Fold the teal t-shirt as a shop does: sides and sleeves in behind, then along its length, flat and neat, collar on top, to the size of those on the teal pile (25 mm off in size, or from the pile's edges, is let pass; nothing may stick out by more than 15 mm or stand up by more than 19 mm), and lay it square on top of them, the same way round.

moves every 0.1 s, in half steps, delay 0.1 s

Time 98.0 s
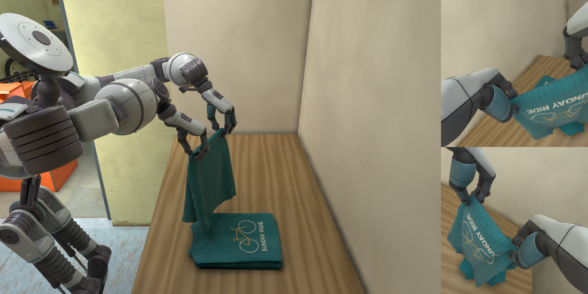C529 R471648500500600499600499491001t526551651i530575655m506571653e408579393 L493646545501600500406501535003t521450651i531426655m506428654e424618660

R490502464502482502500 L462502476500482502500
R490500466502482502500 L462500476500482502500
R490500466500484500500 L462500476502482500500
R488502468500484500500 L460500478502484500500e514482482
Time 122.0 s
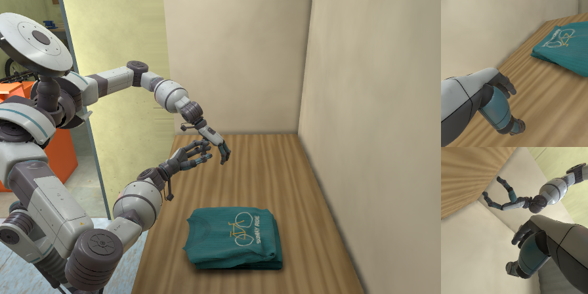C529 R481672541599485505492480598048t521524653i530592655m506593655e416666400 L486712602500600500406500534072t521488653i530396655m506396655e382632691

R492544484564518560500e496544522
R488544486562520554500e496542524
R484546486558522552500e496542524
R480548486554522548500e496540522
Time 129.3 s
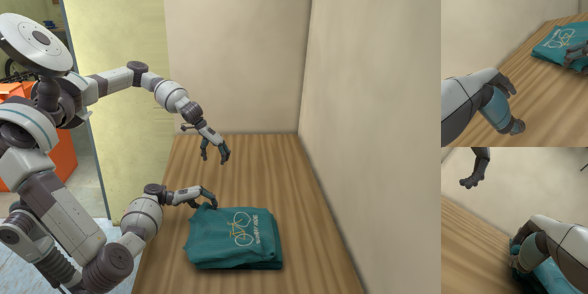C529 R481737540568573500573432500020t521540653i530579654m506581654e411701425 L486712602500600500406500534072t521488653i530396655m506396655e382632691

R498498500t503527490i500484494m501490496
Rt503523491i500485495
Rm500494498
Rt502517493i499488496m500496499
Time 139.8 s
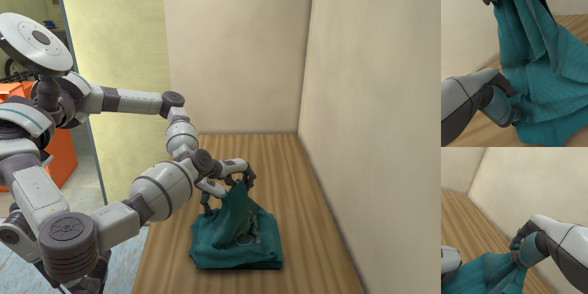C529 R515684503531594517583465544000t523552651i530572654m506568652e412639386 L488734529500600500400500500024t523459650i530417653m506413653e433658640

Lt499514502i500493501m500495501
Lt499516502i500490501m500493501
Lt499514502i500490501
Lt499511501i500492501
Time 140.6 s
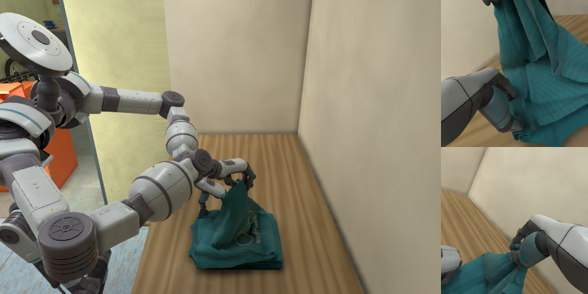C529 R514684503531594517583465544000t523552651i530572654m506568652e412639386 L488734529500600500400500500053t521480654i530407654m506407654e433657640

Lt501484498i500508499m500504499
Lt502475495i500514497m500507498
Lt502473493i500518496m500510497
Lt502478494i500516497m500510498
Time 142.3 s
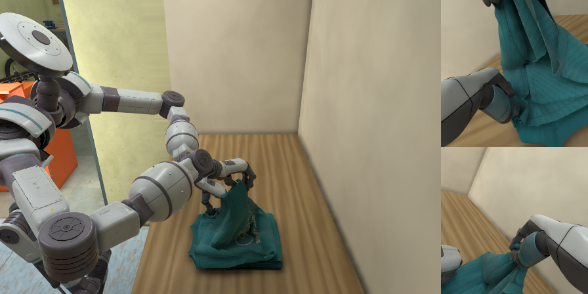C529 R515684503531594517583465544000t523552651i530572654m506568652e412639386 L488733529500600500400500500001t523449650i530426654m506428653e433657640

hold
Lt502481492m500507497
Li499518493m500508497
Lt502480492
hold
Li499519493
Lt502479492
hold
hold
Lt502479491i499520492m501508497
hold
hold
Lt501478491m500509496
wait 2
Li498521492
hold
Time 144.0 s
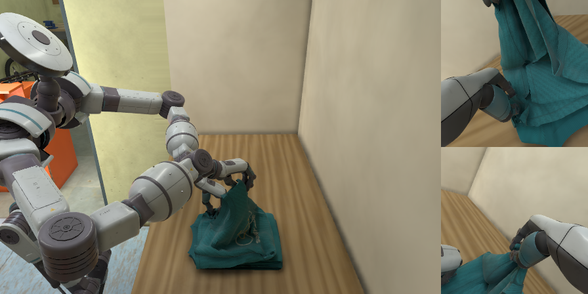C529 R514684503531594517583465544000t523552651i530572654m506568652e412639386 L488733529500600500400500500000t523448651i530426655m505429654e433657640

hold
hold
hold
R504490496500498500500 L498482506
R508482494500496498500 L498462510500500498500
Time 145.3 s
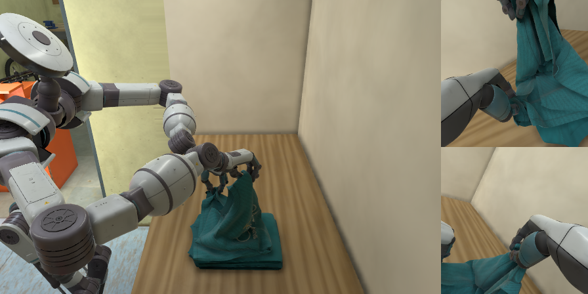C529 R520671501532592522577461551000t523552651i530572654m506568652e411631384 L488708538507600500400507501000t522448651i528426655m505430653e429644651

R510460502502492496500 L510444546500506494500
R512454504502492496500 L514442554500506494500
R514454506502492498500 L516442560498506492500
R514454506504492498500 L518444566498506492500e452466556
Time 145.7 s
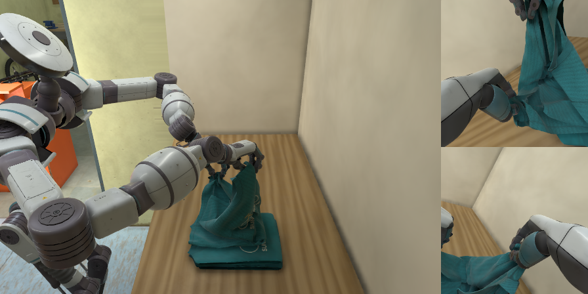C529 R522661501533591525573458555000t523552651i530572654m506568652e412627385 L491695549513599499401513506000t522448651i528426655m505430653e421637662

R512456508504490496500 L522444572500506492500e448464558
R514454510502490496500 L524442574500508492500e442470558
R514454510502492496500 L526442578498508492500e436474558
R514458512504492496500 L528442584498506492500t503478490e436474552
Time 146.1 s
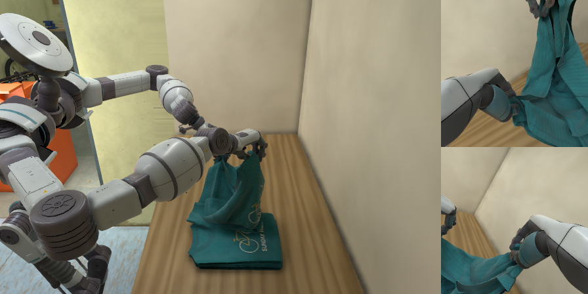C529 R525651504534589529567455559000t523552651i530572654m506568652e414623386 L497683566519598498402519511000t522448651i528426655m505430653e409630675

R514460516504492496500 L528444586498506492500i501522491e434476550
R514458520502494498500 L528444584498508490500e434480546
R516460524502496498500 L528442582498506490500e438482540
R516460530502496498500 L526442582498506490500e444482532
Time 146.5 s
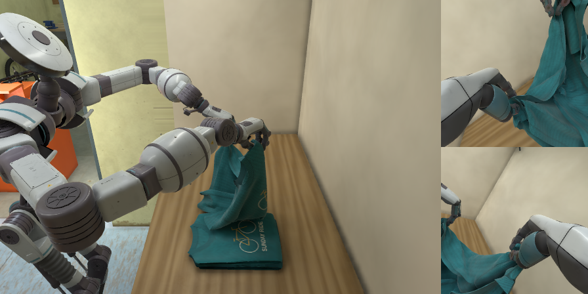C529 R528642508534588533564453561000t523552651i531572654m506567652e417620390 L503670584525597495405525516000t523448651i529426655m505430653e395626685

R518460536502494496500 L528444582498504492500
R518466538502494498500 L528446584498502492500
R518464542502496498500 L530444582498504490500
R518464544502496496500 L530446584498504490500
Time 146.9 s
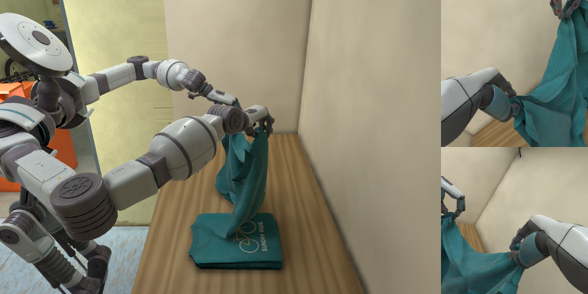C529 R532634517534587536560451563000t523552651i531572654m506567652e423618396 L509657602531595493407532519000t523448651i529426655m505431653e384623690

R516466544502494496500e528486534 L532448584498502492500
R516466546502494498500e528482536 L532448584498502492500
R516468544502496498500 L532450584498502490500
R516472544502496496500 L532452584498502490500e478486508
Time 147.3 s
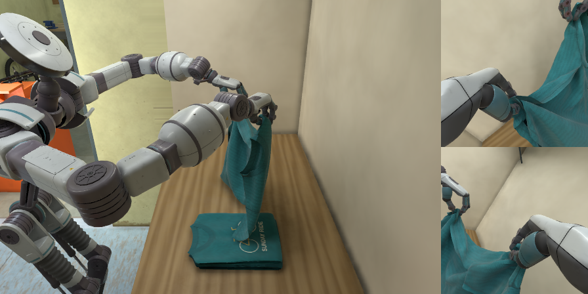C529 R536627527534586538557449564000t523552651i531572654m506567652e429615404 L516646620537593491410538520000t523448651i529426655m505431653e377621693

R514472544504496496500 L532452582498504490500e482486506
R512470542504496498500 L532450580498504492500
R512472540502496498500 L530454578498502492500
R512476538 L530456576498502492500
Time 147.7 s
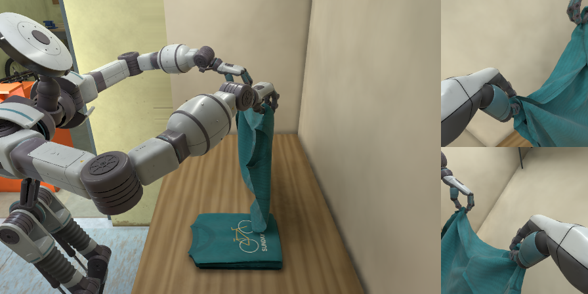C529 R539620536534584541554446565000t523552651i531572654m506567652e434613412 L524635638542590489413544522000t523448651i529425655m505431653e375619694

R512476540502500498500 L532456574500502492500
R510476540 L530456572500500492500
R510478538502498498500 L528460568498500492500
R510478536e516484532 L528460566498500492500
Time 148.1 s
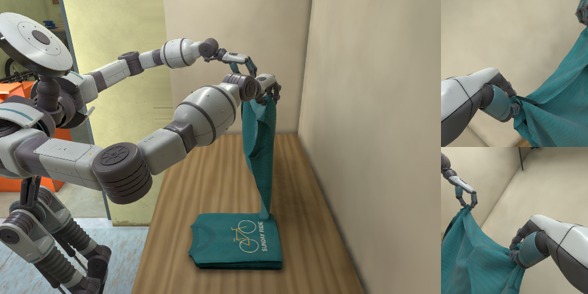C529 R541616545534584543553445565000t523552651i531572654m506568652e439611419 L530626653547587487416549522000t523448651i529425655m505431653e376619694

R510480536502500498500 L528462564500500494500
R508480534502500498500 L528462562500498494500e520490492
R506484534502498498500 L526466558498498494500e520490492
R508484532 L524466554498500494500e518490492
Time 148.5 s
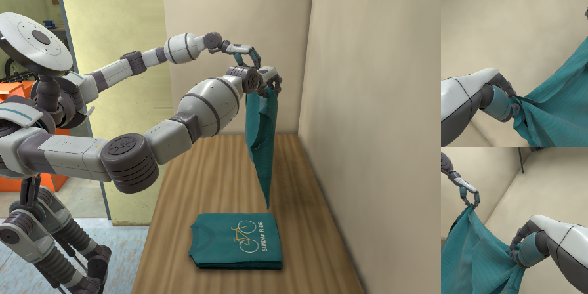C529 R543611553535583544552444565000t523553651i531572654m506568652e441608426 L537617667551585486418552522000t523448651i529425655m505431653e380618692

R508488530 L524472552500500494500e524498490
R506486530500500498500 L524470550500498494500e522498490
R506484528 L522472548500498494500e522492490
R504494526502498498500 L518476544
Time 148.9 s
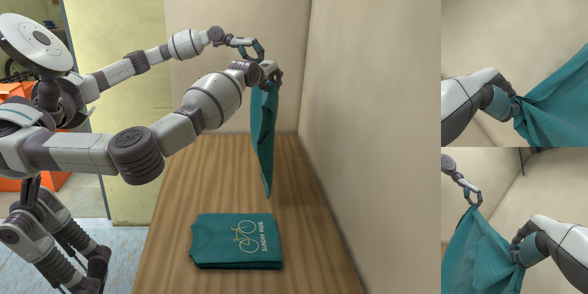C529 R545609560535583544551444565000t523553651i531572654m506568652e444607432 L542612678554583485420555521000t523448651i529425655m505431653e385617690

R504484522 L518474538500500496500
R504494518 L516482534500498496500
R502496512 L510490522
hold
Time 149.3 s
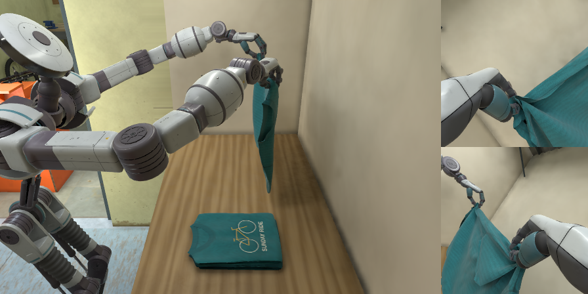C529 R545607564535582546550442565000t523553651i531572654m506568652e445607435 L545607685555582485421557521000t523448651i529425655m505430653e390616687

hold
hold
E502499
E518492
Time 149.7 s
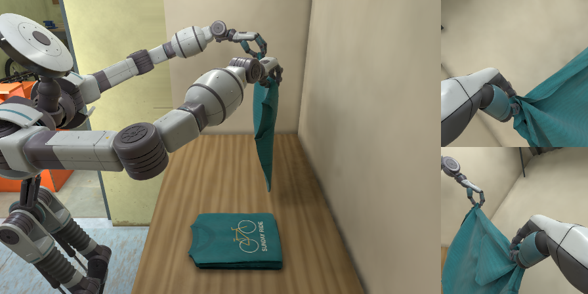C529 R545607564536582546550442565000t523553651i531572654m506568652e445607435 L545607685556582486421557521000t523448651i530425655m505430653e390616687

E545481
E571471
E580467
E566473
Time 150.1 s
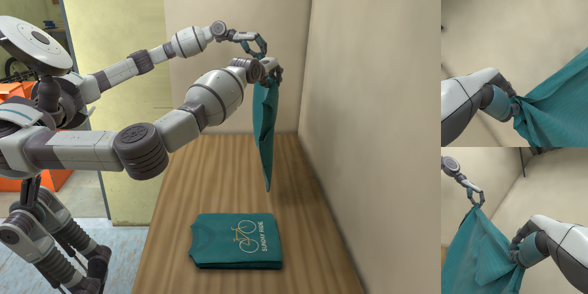C529 R545607564536582546550442565000t523553651i531572654m506568652e445607435 L545607685556582486421557521000t523448651i530425655m505430653e390616687

hold
hold
R501500498
hold
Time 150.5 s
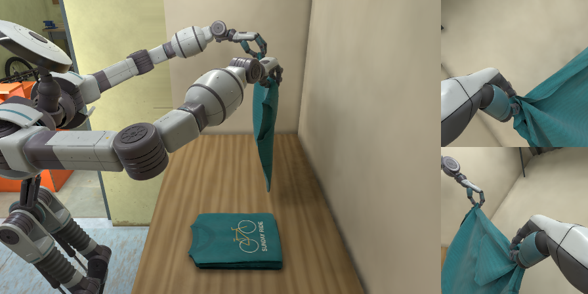C529 R545607564536582546550442565000t523553651i531572654m506568652e445607435 L545607685556582486421557521000t523448651i530425655m505430653e390616687

hold
hold
hold
hold
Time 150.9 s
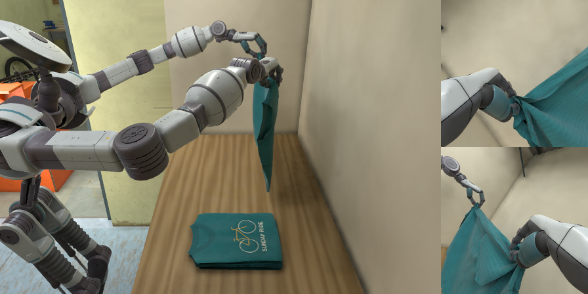C529 R545607564536582546550442565000t523553651i531572654m506568652e445607435 L545607685556582486421557521000t523448651i530425655m505430653e390616687

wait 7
R521508506500498500500 L519504516
R542518515500496500500 L537510530
R546528519499494502500 L545522533
R537532515500494500500e514522536 L537528532
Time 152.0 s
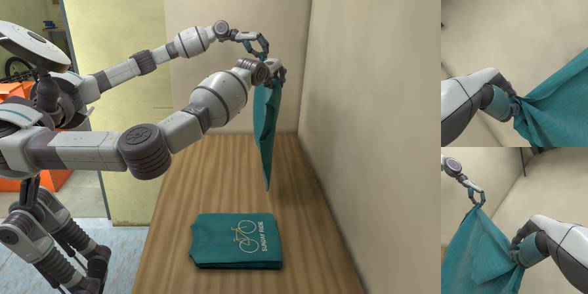C529 R552610567534582547548442566000t523553651i531572654m506568652e448612442 L551609690555582485421557521000t523448651i530425655m505431653e397616683

R512532507498496499500 L515528521
R485532500 L491526507502500501500
R458538496498500499500 L464536503503498503500
R445544497497500501500 L448546501
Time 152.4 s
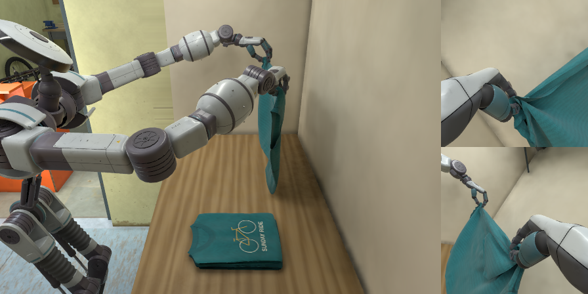C529 R550619568533582547547443567000t523553651i531572654m506568652e448615441 L551617692554583486420556521000t523448651i530425655m505431653e396619684

R444552499 L444552501500498504500
R445554502497500501500e486502460 L445556502500500506500e438512536
R446556500497498503500e487498462 L447556503502500505500
R442554498497498503500 L442554500502498505500
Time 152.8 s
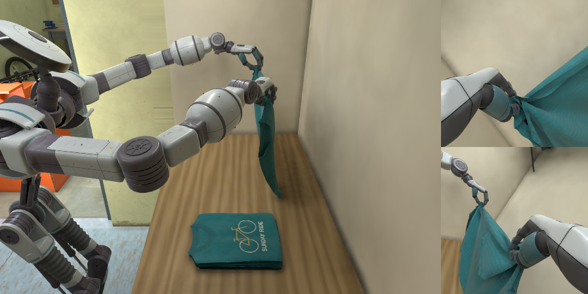C529 R539630568532583545547445568000t523553651i531572654m506568652e445616432 L540629692552585488418553521000t523448651i530425655m505431653e382622691

R437556496497500503500 L435556500500498506500
R432554497497500503500 L434554499500500506500
R429556500 L433558501501500507500
R431560500497500503500e487526469 L431560500501498507500
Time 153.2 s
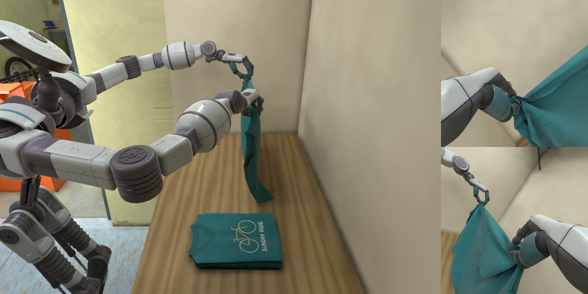C529 R525642568531584544548446569000t523553651i531572654m506568652e442620425 L526641692548587489416549521000t523448651i530425655m505431653e367625697

R429562500497498503500 L429560500500498506500
R427562499497498503500 L427562499500500506500
R425562498497500503500 L426562501501500507500
R425562498497500503500 L426562501501500507500
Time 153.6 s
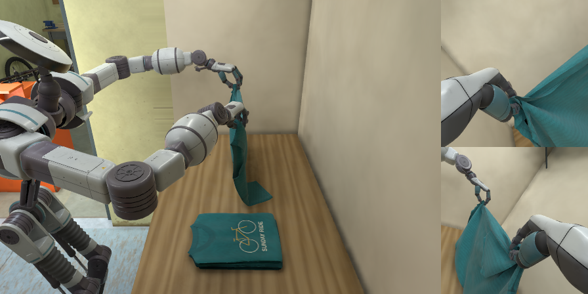C529 R510656568530586542549449570000t523553651i531572654m506568652e440630419 L511654692545589490413546520000t523448651i530426655m505431653e352625700

R427566499497500503500e486542481 L427564499501498507500
R427566499494500504500e485540483 L427566499501498509500
R427566499e484546485 L426568501501500509500
R426566501497498503500e485550490 L426568501501500509500
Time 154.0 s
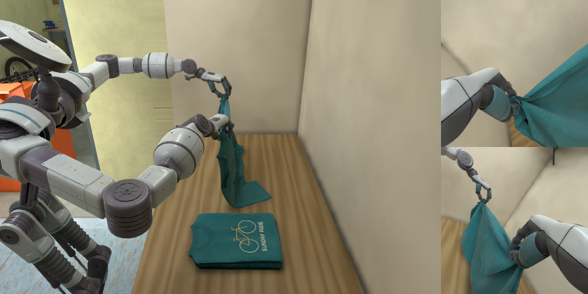C529 R495670568528587539550451572000t523553651i531572654m506568652e436641416 L495669692540591492411541520000t523448651i530426655m505431653e338623701

R426568501496498505500 L427568499501498509500
R427564499494500504500 L427564499501498509500
R430564498495500502500 L427566499501498509500e447494498
R432562498495500502500 L429566500501500509500
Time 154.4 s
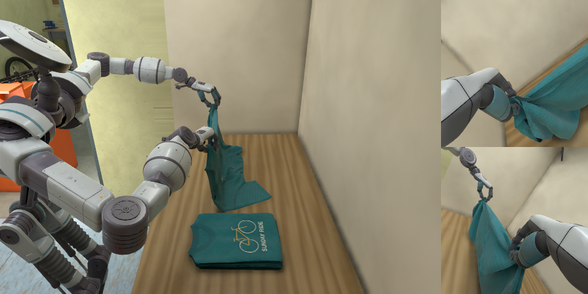C529 R480684568526589537551455573000t523553651i531572654m506568652e433653414 L480683692535594493408535519000t523448651i530426655m505431653e326621701

R431564500496500505500e484542496 L432564498501500507500
R434562499496500505500e484540498 L434564499501498507500
R436562498495500502500 L435562500501498509500
R438562499495500502500 L438562499501500509500
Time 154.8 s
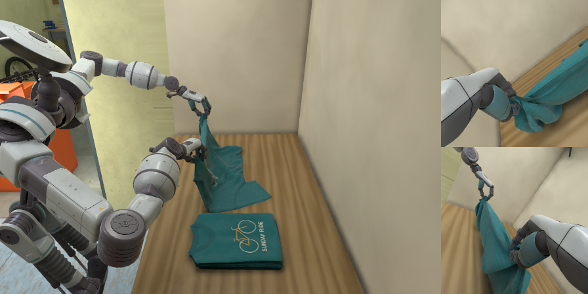C529 R466698568524591534552458574000t523553651i531572654m506568652e429663414 L466697692530595495406530519000t523448651i530426655m505431653e318619700

R442560500497500503500 L440560500501498507500
R444558499497500503500 L442558498501498507500
R447556498495500502500e482534501 L444556499501500507500
R449554499495500502500 L449556499500500506500
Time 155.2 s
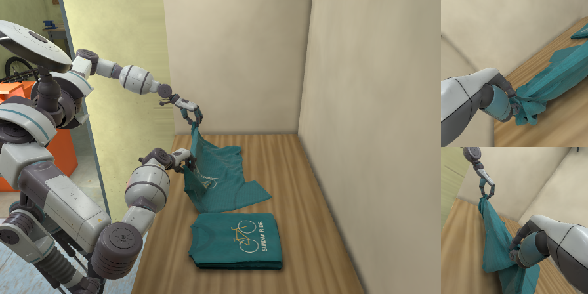C529 R454711568523592532553461575000t523553651i531572654m506568652e424674414 L453710692525597496405525518000t523448651i530426655m505431653e312618699

R452552500497500503500 L453554498500498506500
R453552498497500503500 L453552498501498507500
R458548498 L457548500
R460546499497500503500e484528502 L460546499500500504500
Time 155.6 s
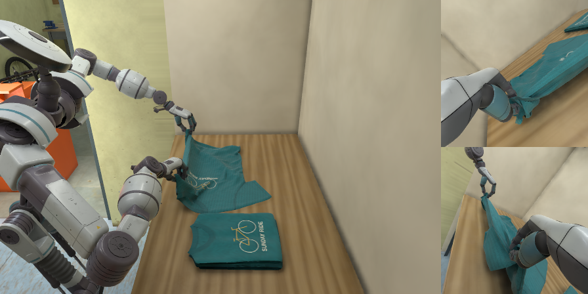C529 R444722568521593530553463576000t523553651i531572654m506568652e419682415 L444721692522598497404522518000t523448651i530426655m505431653e309617699

R463542500 L463542500500498504500
R468538500497500501500 L465540501500498504500
R470536499 L468538500500500504500
R472532500497500501500 L473532498500500504500
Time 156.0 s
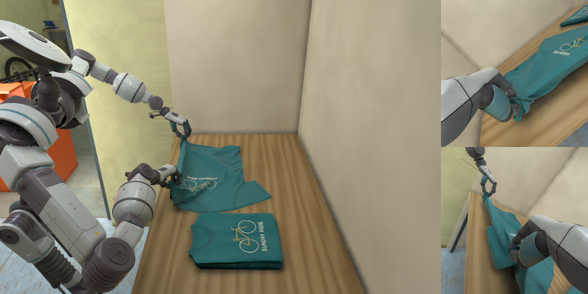C529 R437731568520594529554465577000t523553651i531572654m506568652e415689416 L437730692519598497403519517000t523448651i530426655m505431653e308618698

R481520499 L483520500
hold
hold
hold
hold
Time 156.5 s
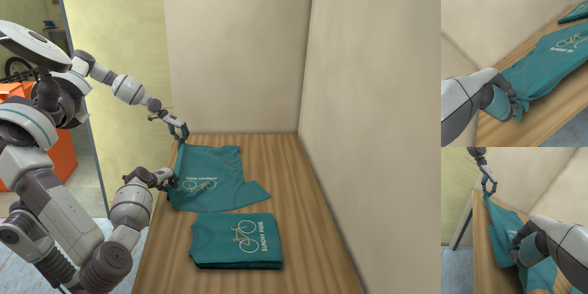C529 R434733568520594528554466577000t523553651i531572654m506568652e414691416 L435732692517598497403518517000t523448651i530426655m505431653e307619698

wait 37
R500502500499498502500t501521491i499483493 L498502499t501479491i500521492m501507497
R498504499t500511496i499489496m500499500 L498504499t500489496i500514495m501503498
R498504499500500500500t499494501i499500500m500506502 L498506499t498505501i500503499m501496501
R498504499t498490502i499501501m500505502 L496506499t497509502i499501500m500496501
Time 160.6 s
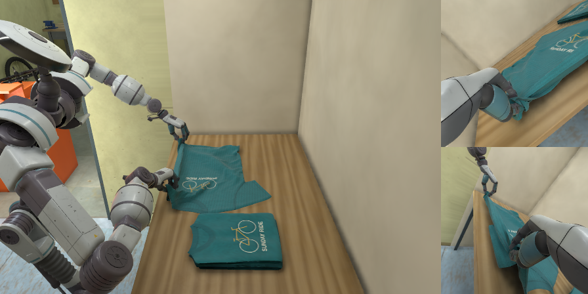C529 R434734568519594528554466577000t523552651i531572654m506569653e414691416 L434733692517598497403518517000t524449651i531426655m506430654e308619698

R498504499t498485502i499505501m500508502 L496506499t497513502i499497500m500493501
R498506499t499490502i499502501m500503501 L496506499i499498500m500497500
R497506501t500493501i500504500m500505500 L498506499t500507501i500495500m500496500
R497506501t500499500i500501500m500501500 L498506499t500501500i500499500m500499500
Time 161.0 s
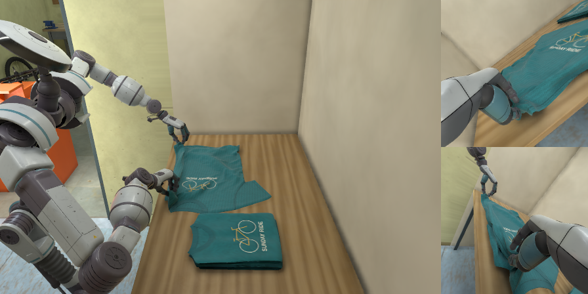C529 R434735568519594528554466577016t521539653i529576655m506576655e413691416 L434734692517598497403518517016t521461653i529425655m506424654e307620698

R497506501t500498500i500504500m500504500 L498506499t501502500i500496500m500496500
R498506499t500501500i500501500m500501500 L498506499t501500500i500499500m500499500
R498504499t500497500i500504500m500503500e503496499 L498506499t500504500i500495500m500495500
R498504499t500499500i500500499m500501500 Lt500501500i500499500m500499500
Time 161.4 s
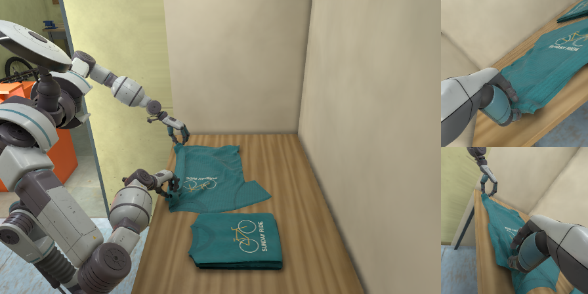C529 R434737568519594528554466577020t521538654i530579655m506579655e413692416 L433736692517598497403518517021t522463653i530422655m506421654e307621698

R498506499t500496500i500504500m500504500 L500504500t500505500i500496500m500496500
Rt500499500i500501500m500501500 L498504499t500501500i500499500m500499500
R498488495500504500500t500496500i500504500m500503500 L500492500499500502500t500505500i500496500m500496500
R496468490499506502500t500499500i500501500m500501500 L501476503t500501500i500499500m500499500
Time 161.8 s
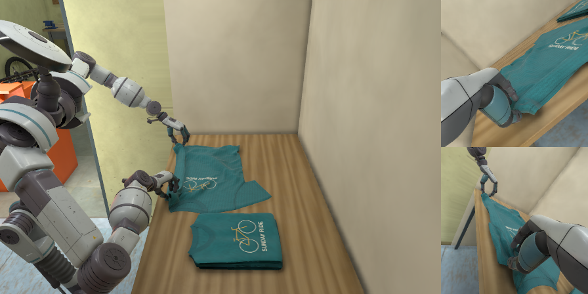C529 R433737568519594528554466577026t521535653i530581655m506582655e412692415 L433736692517598497403517517027t521466653i530418655m506418654e307620698

R494458487497508501500t500496500i500504500m500504500 L503468503501498503500t500504500i500496500m500496500
R495454485497508501500t500499500i500501500m500501500 L502464505t500501500i500499500m500499500
R497456486497510501500t500496500i500504500m500504500e512484498 L507464505501498503500t500504500i500496500m500496500
R499456487497512501500t500499500i500501500m500501500e514486502 L508462507499496502500t500501500i500499500m500499500
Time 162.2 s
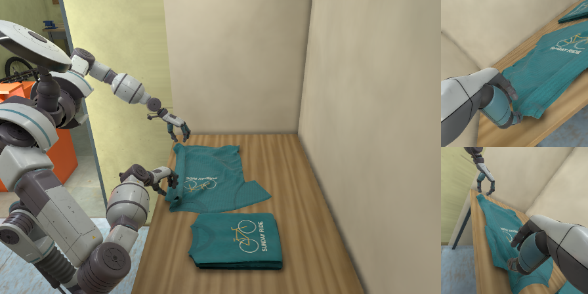C529 R432728564520595525559468574031t521532653i530584655m506584655e414689415 L434729693516599498403516516033t521469653i530415655m506415654e307614698

R499460491497512503500t500496500i500504500m500504500 L510466508499496502500t500504500i500496500m500496500
R504466495496516505500t501499500i500501500m500501500 L511468509501496503500t500501500i500499500m500499500
R516468498496518505500t501496500i500504500m500503500 L520470510500496504500t500504500i500496500m500496500
R527472498495520507500t500499500i500501500m501500500 L525474512500494504500t500501500i500499500m500499500
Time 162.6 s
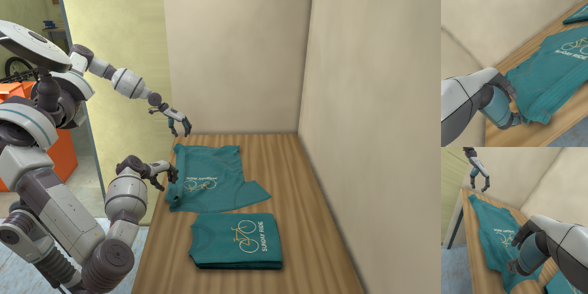C529 R433720562520596521567471568037t521530653i530587655m506587655e417689418 L436722695514599498402514513039t521472653i530412655m506412654e308610698

R538472496493522508500t500496500i500503500m500504500e531486530 L535474514500492504500t500504500i500496500m500496500
R549472496493522508500t500499500i501500500m500501500e533480531 L543474515500492504500t500501500i500499500m500499500
R559476493493522508500t500496500i500503500m500504500e530480527 L552476516500492504500t500505500i500496500m500496500
R561480494494522509500t500499500i500501500m500501500e527484528 L556480516500492504500t501501500i500499500m500499500
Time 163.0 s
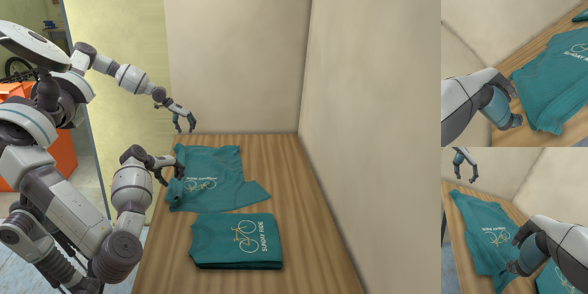C529 R442714561517598514579478557042t521527653i530589655m506590655e423685424 L444716698510599499401510508045t521474653i530409655m506409654e315610699

R563484493493524508500t500496500i500504500m500504500e527486528 L561484516500492504500t501504500i500496500m500496500
R562490495493524508500t500499500i500501500m500500499e524488531 L562486516502492505500t500501500i500499500m500499500
R560494496495524507500t500496500i500504500m500503500e519492529 L559490513502494505500t500504500i500496500m500496500
R555500496498524506500t500499500i500501500m500501500e513498527 L556494512501494503500t500501500i500499500m500499500
